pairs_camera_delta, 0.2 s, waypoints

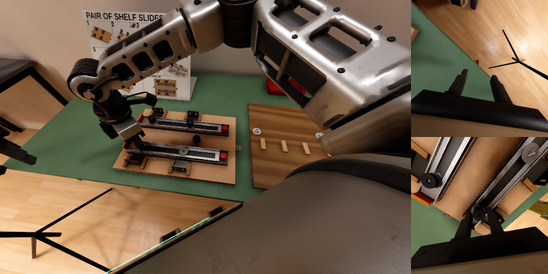R -207 18 423, 0 58 81, 69 59 -42, 32. L -473 68 338, 0 58 81, -91 34 -24, 52. Base. Head -25 54. Camera 392, 0 -58 -81

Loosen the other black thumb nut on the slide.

R: position x=+0 y=+0 z=+0 rotation rx=-0.1 ry=-0.1 rz=-0.1 grip=-17 | L: position x=+0 y=+0 z=+0 | base forward=+0 left=+0 turn_left=+0.0 | head pan=+0.1 tilt=-0.1
